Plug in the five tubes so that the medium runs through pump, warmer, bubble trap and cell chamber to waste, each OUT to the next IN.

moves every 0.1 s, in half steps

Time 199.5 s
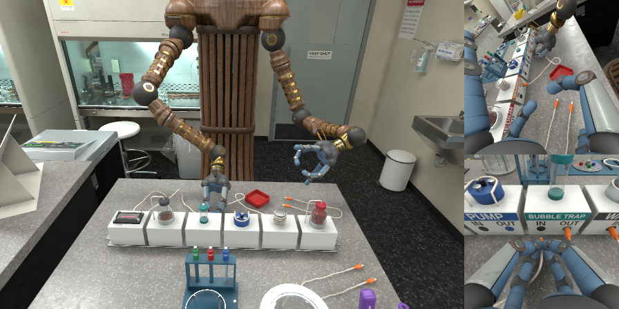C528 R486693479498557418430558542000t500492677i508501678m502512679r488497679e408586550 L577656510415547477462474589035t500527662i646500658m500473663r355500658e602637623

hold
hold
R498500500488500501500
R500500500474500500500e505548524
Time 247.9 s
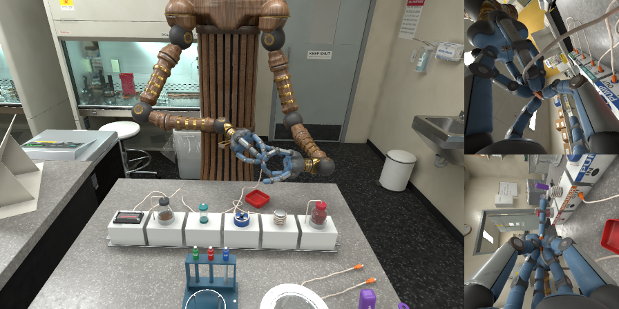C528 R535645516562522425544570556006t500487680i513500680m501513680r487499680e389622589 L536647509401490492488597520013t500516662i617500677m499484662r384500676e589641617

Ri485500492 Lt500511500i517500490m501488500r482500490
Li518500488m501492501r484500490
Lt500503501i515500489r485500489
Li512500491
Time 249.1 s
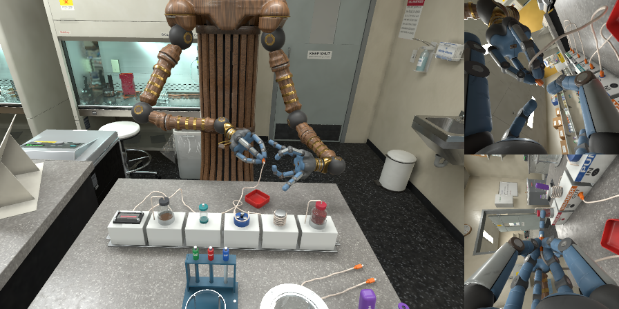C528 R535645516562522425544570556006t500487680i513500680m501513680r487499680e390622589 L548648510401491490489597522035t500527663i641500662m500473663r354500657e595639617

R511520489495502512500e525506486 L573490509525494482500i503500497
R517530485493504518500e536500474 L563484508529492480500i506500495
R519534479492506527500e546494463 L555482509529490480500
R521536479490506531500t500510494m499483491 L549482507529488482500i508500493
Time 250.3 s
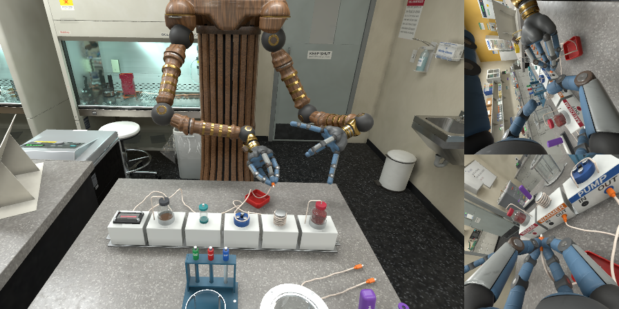C528 R547668502534542415490591541006t500488679i512500680m501513680r487499680e422616568 L585638513415543471505562578035t500527663i646500658m500473663r354500657e611634629

R517528485498502536500 L530474506523478487500
R517528483498500536500 L530476506523476487500
R517528483500500536500i485500491m499482490r518501490 L530476506523476487500
R515526481502500536500i486501492m499483491r517501491 L532476506523476487500
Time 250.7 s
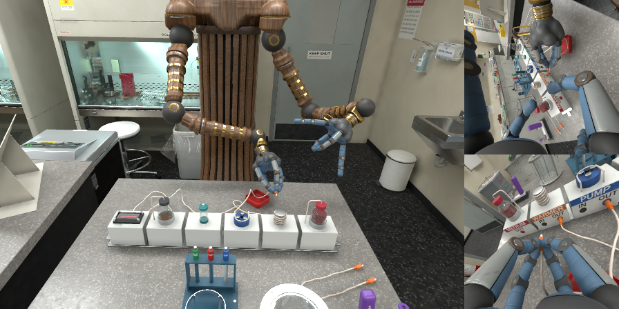C528 R551675498521548415465585539005t500488679i512499679m501513680r487499680e436611562 L593634513426558466495547588035t500527663i646500658m500473663r354500657e616631630

R515528479502498536500 L532476506521476487500
R516530475504498536500 L532474506519474485500e532476502
R516530471504498534500 L533474508519472485500
R516534469506498534500t500510494i485500491m499482489r518501489 L535474508519472487500
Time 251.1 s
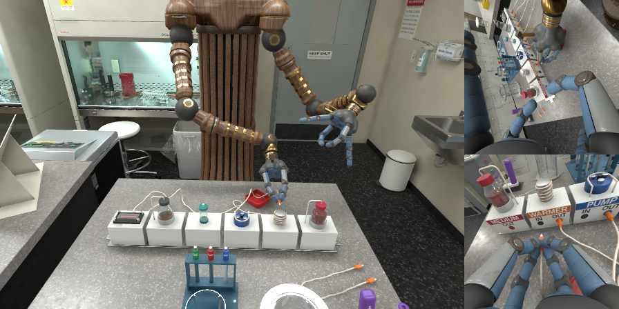C528 R554682492507554416443572540005t500488679i512500679m501513681r487499681e452606560 L602629514441571462481533592035t500527663i646500658m500473663r354500657e622627631

R514536463506496532500t500512494i483500490m499480488r519501488 L534474506517472489500
R511532455505498524500t500510494i485500491m499482489r518501489 L536474506515470487500
R505530454503498512500t500511494i483501490m499481489r519502489 L538472506515470487500
R502522460t500513492i481501488m499479487r521502487 L536472506513472489500
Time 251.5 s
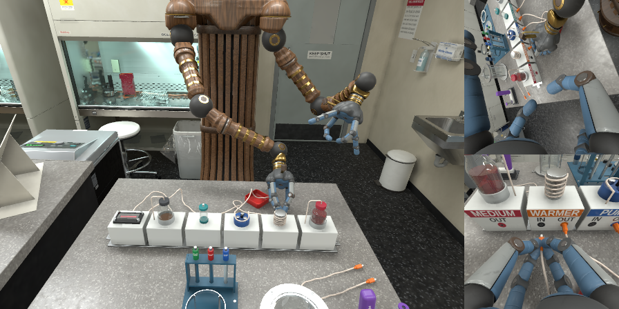C528 R557689483498557418431559542005t500488679i512499679m501513681r487498680e467603562 L610625515455580460464525590035t500527663i646500658m500473663r354500657e628622631

R498514468m499478486 L532474506509476489500
R497506482 L528478506507480492500e526476496
R496500496500500500500t500512494i482500490m499480488r520502488 L524482504506484494500
Rt500509495i486501492m499484491r516502491 L514488503504492496500
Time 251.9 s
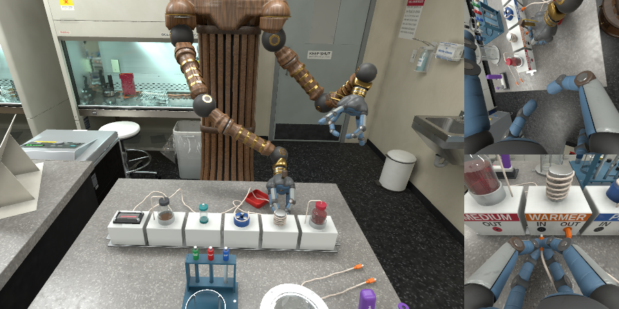C528 R557693477498557418430558542005t500488679i512499679m501513680r487498680e470603563 L619620516469586460449521584035t500527663i646500658m500473663r354500657e633618630

R498498502
hold
hold
R498498496492500499500
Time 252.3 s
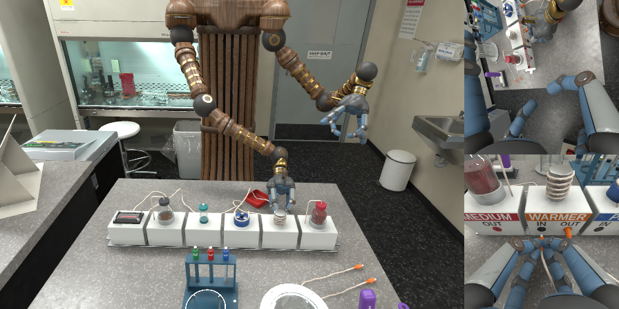C528 R557693477498557418430558542005t500488679i512500679m501513681r487499680e470603563 L619619516470586460449520583035t500527663i646500658m500473663r354500657e633617630

R498500492486500499500 L498498504
R498500494486500501500t500510494i485500491m499482490r518501490
R498498494490500501500t500510495i486500492m499483491r517501491
R500496494494500500500
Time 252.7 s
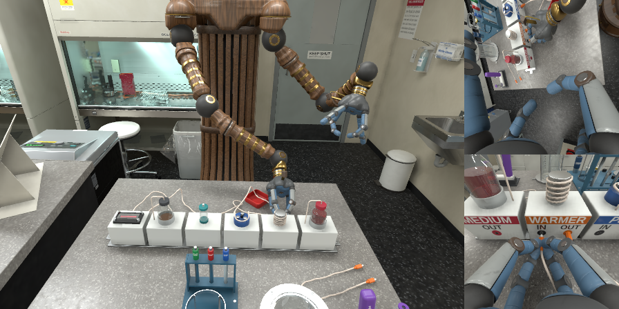C528 R557693475498549413430562536005t500488679i512500679m501513681r487499681e473604565 L620619516470586460449520583035t500527663i646500658m500473663r354500657e633617630

R496496492m499483490
R495496490
R495496486t500510494i484500491m499482489r518501489
Rt500512493i483500490m499480488r520501488
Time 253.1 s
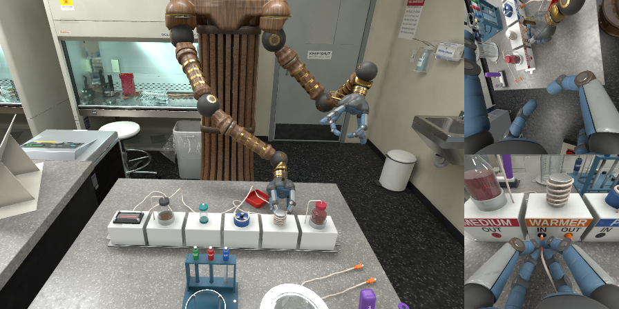C528 R557693474498548413430562536005t500489679i512500679m501513681r487499681e475604566 L619619516470586460449520583035t500527663i646500658m500473663r354500657e633617630

Rt500513493i481500489m499478487r522501487
Rt500513492i480500488m499477486r523501486
hold
R494496492t500516490i476500484m499472482r527501482
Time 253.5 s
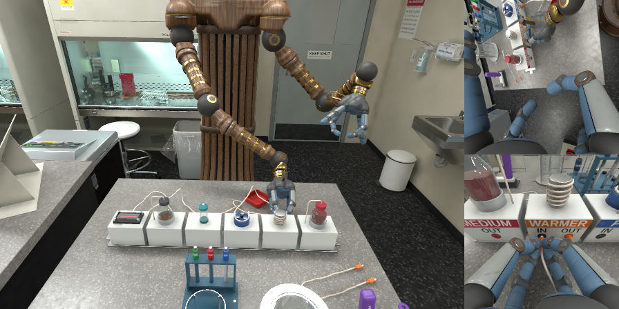C528 R557693473498548413430562536004t500489679i511500679m501513681r487499681e475604566 L620619516469586460449520583035t500527663i646500658m500473663r354500657e633617630

R493496488t500525482i464500472m499459469r540501469
R493496482t500531477i456500462m499452459r548501459
R493494478t500531477m499451458r548501459
R493494476t500530477i457499462
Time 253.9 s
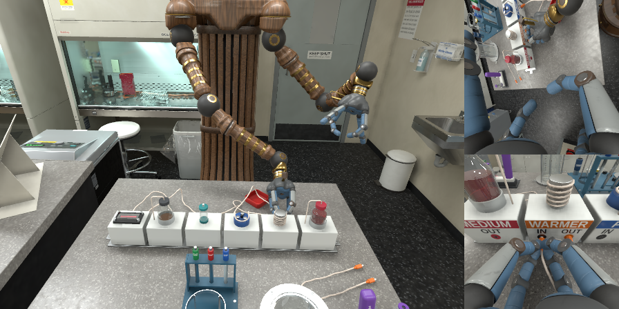C528 R557693472499549413430562536002t500491678i510501678m500513681r488499680e475603566 L620619516470586460449520583035t500527663i646500658m500473663r354500657e633617630

R490494473
R490492467r548501458
R488494469
R488494465t500526480i460499466m500453461r546501462
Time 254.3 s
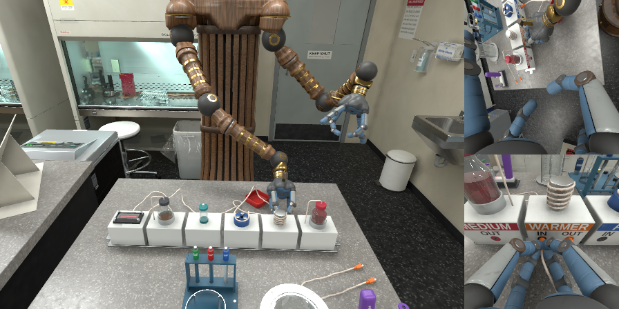C528 R557692471499549413430561536001t500493677i509502678m500514681r487500680e475603565 L620619516470586460449520583035t500527663i646500658m500473663r354500657e633617630

Rt500522484i464498472m500457467r541500468
R488496467t500516489i468498476m500461472r537500472
R491500481t500516489i467497475m500460470r538500471
R494502494t500517488i466497474m500459469r539500470
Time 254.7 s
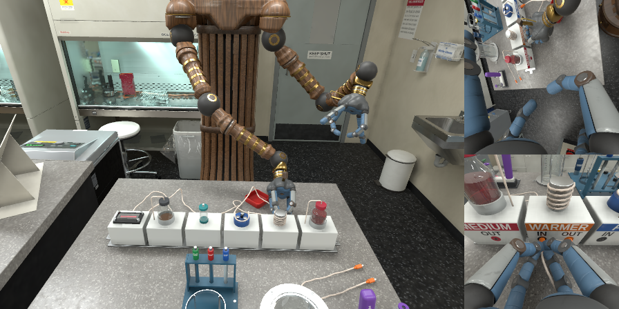C528 R557692472499549413430561536000t500496675i510503678m500514681r487499680e475603565 L620619516470586460449520583035t500527663i646500658m500473663r354500657e633617629

R496504502t500518487i465497473m500458468r540501469
R497504508t500519487i464497472m500457467r539503469
Rt500520486i463497470m500457466r540503468
Rt500521485i462497469m500456465r541503467
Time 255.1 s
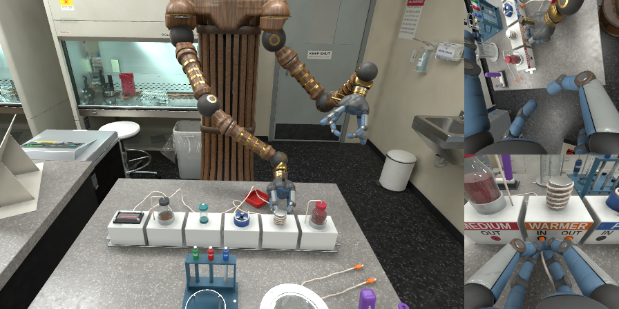C528 R557692472498548412430562535000t500495675i510503678m501513681r490496679e475604565 L619619515469587460449520583035t500527663i646500658m500473663r354500657e633617629

Rt500521484i461497468m499455463r541504466
Rt500522483i460497467r542504465
R498498502500500500500t500523483i460497466m500454461r543504464
Rt500523482i459497465m500453460r543504463
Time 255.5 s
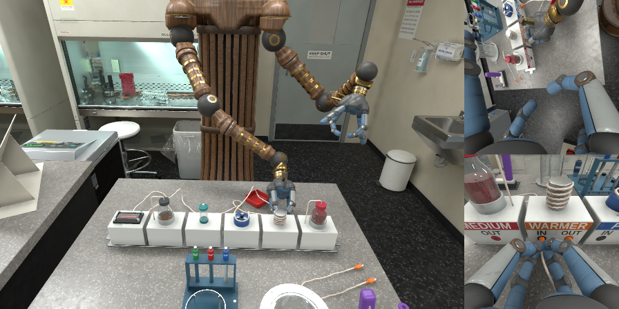C528 R557692472498547412430562535000t500495675i510503678m500513681r490496679e475604566 L619619516470586460449520583035t500527663i646500658m500473663r354500657e633617630

Rt500524482i458497464m500452459r544504462
Rt500524481i457497463m500451458r545504461
R498496502500500500500m500451457
Rr545504460
R498498502
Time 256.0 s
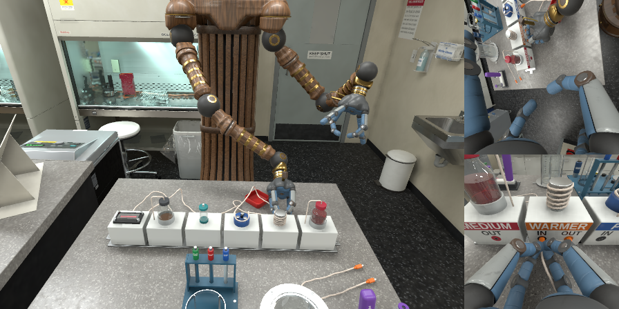C528 R557692472498547412430562535000t500496675i509504678m500513681r489496679e475604566 L619619516470586460449520583035t500527663i646500658m500473663r354500657e633617630

Rt500524481
hold
R498500504t500519485i463496469m500456464r540504467 L488496497498500498500
R496504506502502500500t500503495i484496486m500478482r519504484 L471492490498500496500
Rt500485502i508496498m500503495r493504497 L449488481497502490500
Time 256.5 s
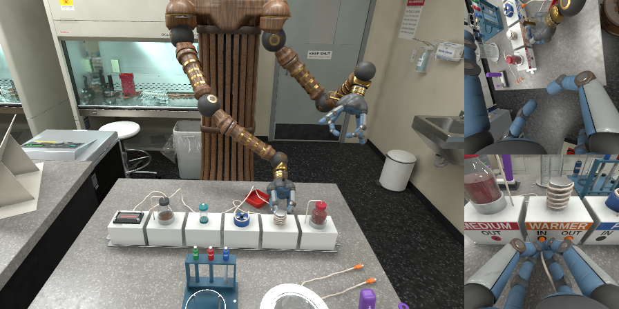C528 R557692472498547412430562535000t500495675i509504678m500513681r490495679e475604566 L618619515470586459449521583035t500527663i646500658m500473663r354500657e633617629

R498502506t500481504i515497501m500512498r486504500 L430486474495506484500
R498500506t500482505m500514500r484505501 L418482467493508480500e501488458
Rr489503502 L410480466491508477500e503482448
R497488510t500497501m500504501r496502501 L410480466490510475500e500480440
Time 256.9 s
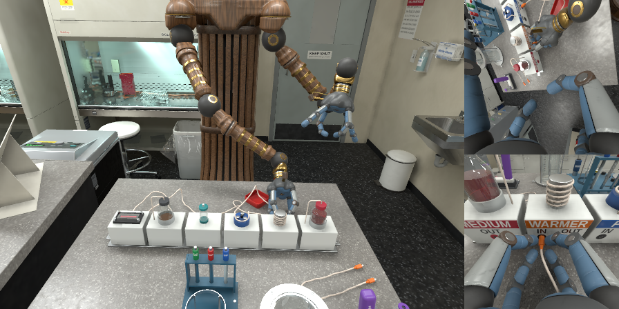C528 R557693472498548412430562536027t500476678i522500678m500523678r477499678e476604566 L603616508480588457456531584035t500527663i646500658m500473663r354500657e633615619

R497472522r500501501 L412482465492510474500e498476434
R494454534500500498500 L422482469495508480500e498474436
R483440543500502494500 L434486474495504486500e495478444
R463434542499506490500 L449488483495504490500
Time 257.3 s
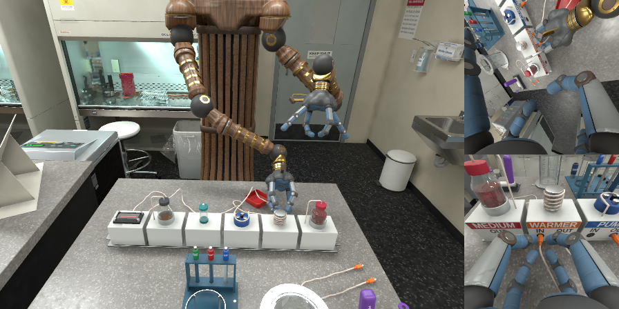C528 R556686478498548412431563536031t500475679i524500679m500525678r475500679e465603561 L586613500492589454467541585035t500527663i646500658m500473663r354500657e632609605

R440436532497508488500 L461490488498504492500
R421442521495510484500 L476494496
R413446511495512482500
R410448510495512480500 L498498502
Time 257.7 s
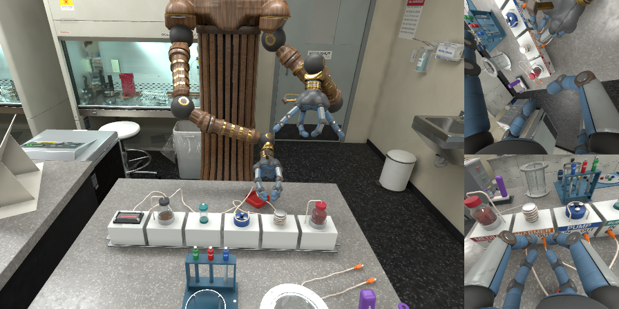C528 R540671484498547412442571539031t500475679i525500679m500525678r475500679e443604557 L579611497495588453471544585035t500527663i646500658m500473663r354500657e631608600

R410448510495512478500
R410448510495514478500
R410450510495514476500
R410450510494514474500
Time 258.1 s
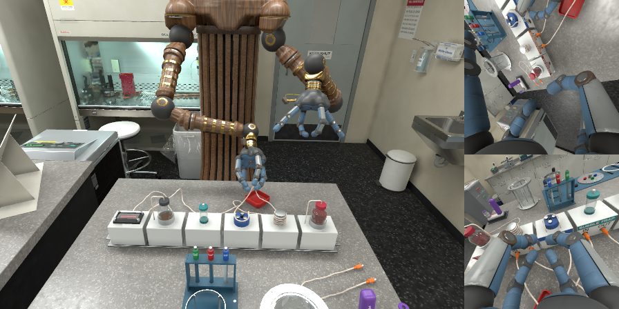C528 R521660486498544410459581541031t500475679i525500679m500525678r475500679e421605559 L579611497495588453471544585035t500527663i646500658m500473663r354500657e631608601

R411450512492514474500
R409448512492516474500
R408450510494516474500
R410450510494514474500
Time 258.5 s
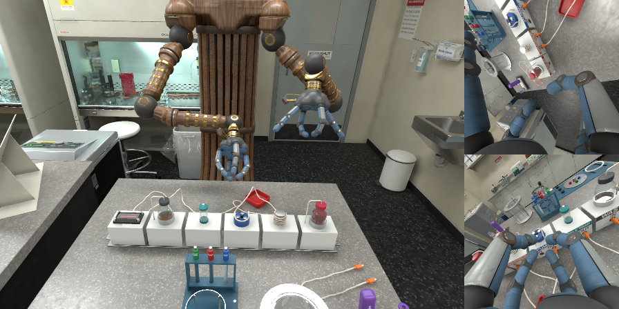C528 R501649488498541409480589541031t500475679i525500679m500525678r475500679e400606565 L579611497495588453471544585035t500527663i646500658m500473663r354500657e631608601

R411450512494512474500
R411450512494512474500
R410450510494512474500
R410450510495512476500
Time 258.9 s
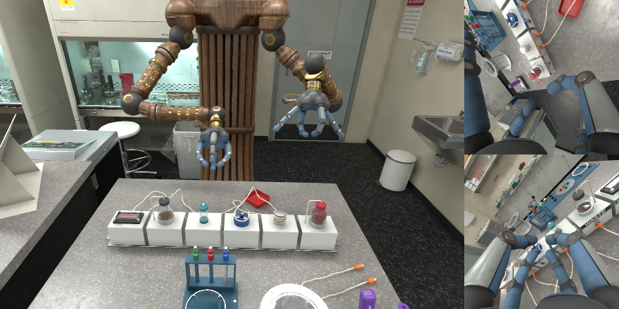C528 R482638491498538408502592538031t500475679i525500679m500525678r475500679e381606576 L579611497495588453471544585035t500527663i646500658m500473663r354500657e631608601

R410448510495512478500
R413448511495510480500
R417452511495508482500
R425458511495506486500
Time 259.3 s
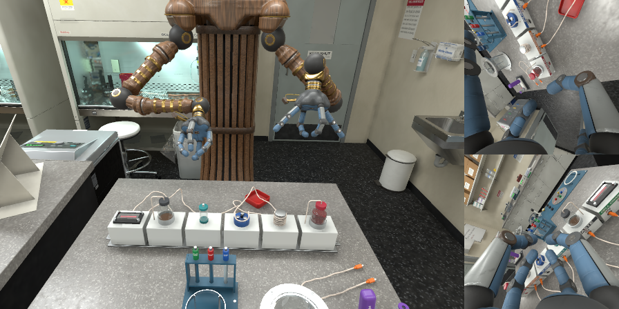C528 R465628492497536407518592535031t500475679i525500679m500525678r475500679e365603588 L579611497495588453471544585035t500527663i646500658m500473663r354500657e631608601

R436464508497504490500
R450470505498504492500
R464478504498504494500
R480486505 L500498502
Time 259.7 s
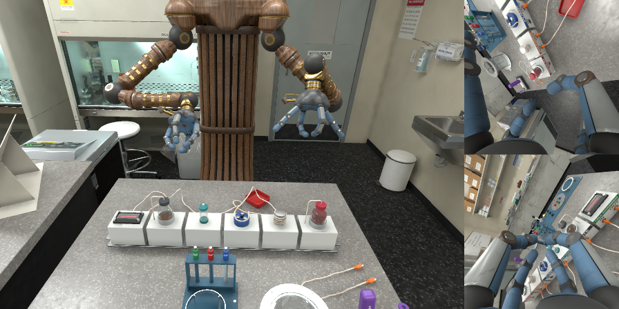C528 R452620494497534406526591532031t500475679i525500679m500525678r475500679e356599596 L579611497495588453471544585035t500527663i646500658m500473663r354500657e631608601

R492494502
hold
hold
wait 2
B501501500
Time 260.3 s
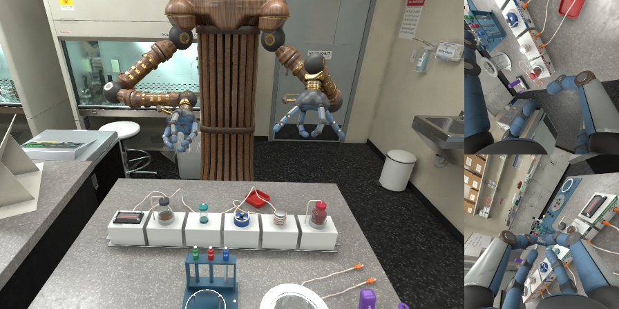C528 R451619494496534406527591532031t500475679i525500679m500525678r475500679e356598596 L579611497495588453471544585035t500527663i646500658m500473663r354500657e631608601

B505504500
B514511500
B523519501
B531525501
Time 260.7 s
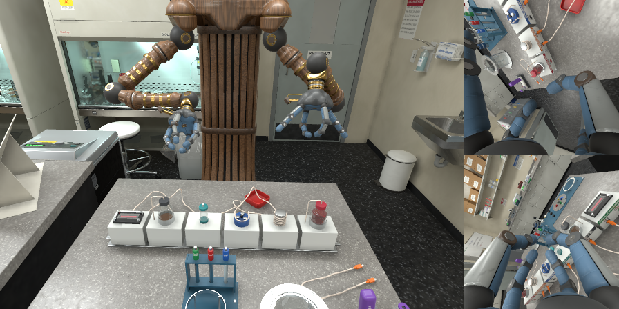C528 R454619489497534406527591532031t500475679i525500679m500525678r475500679e360598591 L582610492496588453471544585035t500527663i646500658m500473663r354500657e636608595

R508502496 B537530501
B542534501
B544536501
R498496506500500500500 B544536501
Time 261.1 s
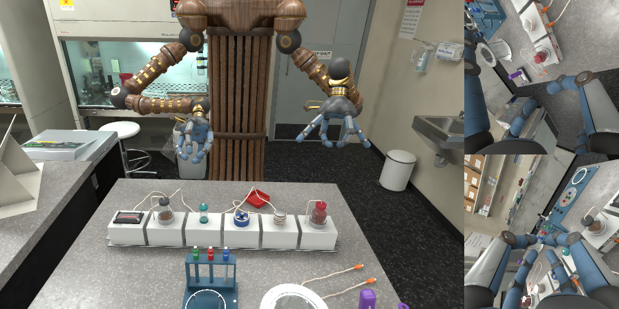C528 R468620472497534406526591532031t500475679i525500679m500525678r475500679e374598572 L596611475495588453470544585035t500527663i646500658m500473663r354500657e650608577

B542535502
B539532502
B534527501
B527522500
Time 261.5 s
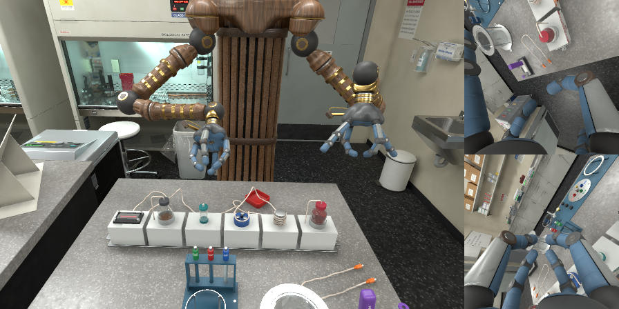C528 R483620453497534406526591533031t500475679i525500679m500525678r475500679e388598554 L612611457495588453470543585035t500527663i646500658m500473663r354500657e664608560

B519516500
B510508500
hold
hold
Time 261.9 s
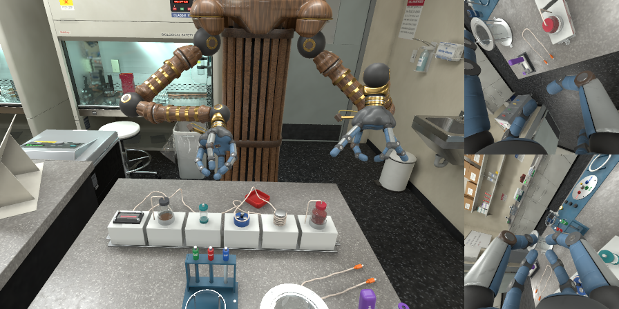C528 R489620446497534406526591533031t500475679i525500679m500525678r475500679e392598549 L617612450495588453470543585035t500527663i646500658m500473663r354500657e669608555

hold
hold
hold
hold
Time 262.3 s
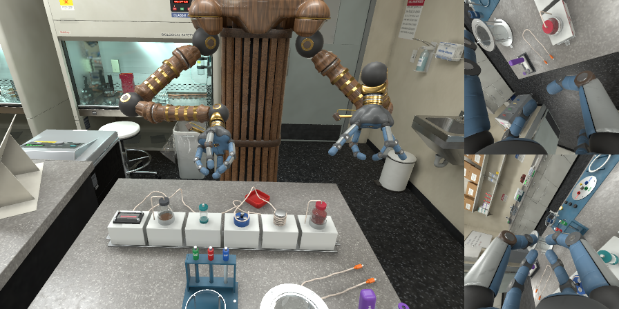C528 R488620446497534406526591532031t500475679i525500679m500525678r475500679e392598548 L616611451496588453470544585035t500527663i646500658m500473663r354500657e668608555

hold
hold
hold
hold
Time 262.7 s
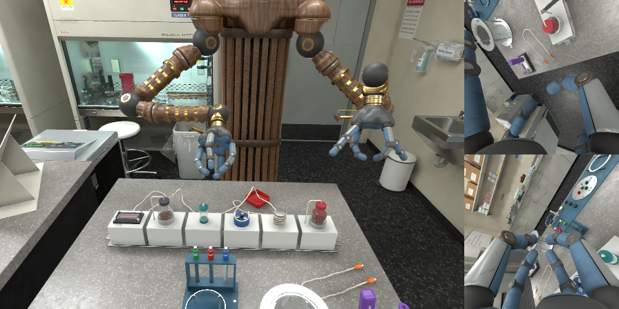C528 R489619446497534406526591532031t500475679i525500679m500525678r475500679e393598548 L617611451496588453470544585035t500527663i646500658m500473663r354500657e669608555

L501508486502500500500
L502522468504500500500
L503534452508500500500
L504542440512500499500
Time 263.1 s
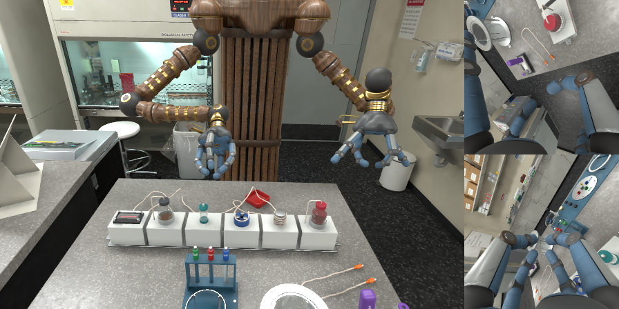C528 R488620446497534406526591532031t500475679i525500679m500525678r475500679e393598548 L617616444496590457470540587035t500527663i646500658m500473663r354500657e667607551

L504552434516500497500e487472445
L504562434518500497500e482472441
L504570440520498499500e476476441
L503578448520498499500e470480444
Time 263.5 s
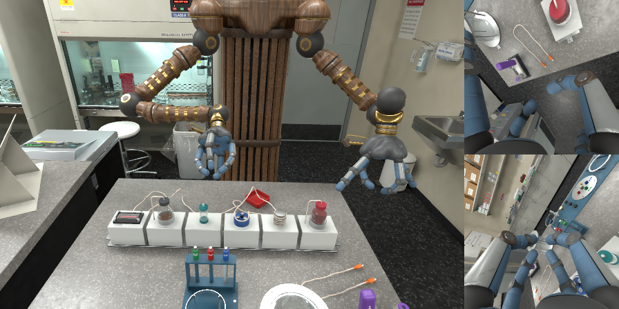C528 R488620446497534406526591532031t500475679i525500679m500525678r475500679e393598548 L618628431497595468471529591035t500527663i646500658m500473663r354500657e663601538

L503582458520500497500
L502588468522500497500
L499592480520500497500
L499592488518500497500e464496464
